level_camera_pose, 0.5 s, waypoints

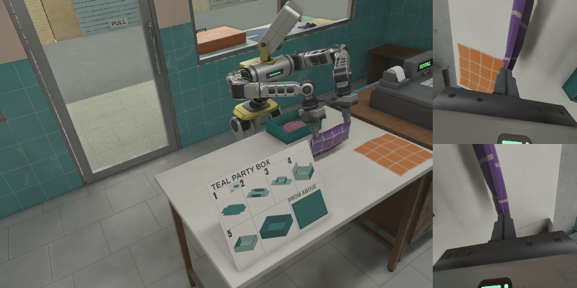R 358 736 1160, 16 95 -26, 49 -31 -82, 2. L 526 734 1261, 15 95 -26, -48 30 82, 2. Base. Camera 1732, -6 54 84, 99 10 0
R589684540516595474549469418002 L632683565515595474452530582002 B500500500

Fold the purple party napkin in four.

R589684540516595474549470418001 L632684565516595474452530582002
